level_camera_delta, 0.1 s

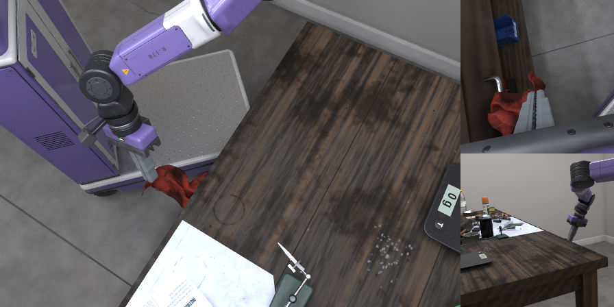R -223 803 296, 13 91 -38, -83 31 46, 3. Camera 1618, -5 92 39, 100 5 0

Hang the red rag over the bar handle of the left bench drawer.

R500508500500500500503
